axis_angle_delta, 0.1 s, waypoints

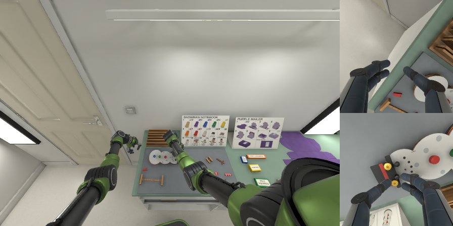R 575 -184 932, 0 0 -100, 51 86 0, 19, tips 0 -19 146, 12 18 147, -12 18 147. L 682 158 948, 0 0 -100, 27 -96 0, 28, tips 0 23 145, 12 -22 147, -12 -22 146. Base. Camera 117 -18 1849, 72 -16 -68, -21 -98 0

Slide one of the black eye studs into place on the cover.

right position: 0.0 -0.1 -2.1; rotation: -0.04 -0.40 -0.92 0.6; gripper: 2.0; thumb: 0.0 0.0 0.0; index: 0.0 0.0 0.0; middle: 0.0 0.0 0.0
left position: 0.0 0.0 0.0; rotation: 0.00 -0.03 -1.00 0.8; gripper: 2.8; thumb: 0.0 0.0 0.0; index: 0.0 0.0 0.0; middle: 0.0 -0.1 0.1
base: 0.0 0.0 0.0
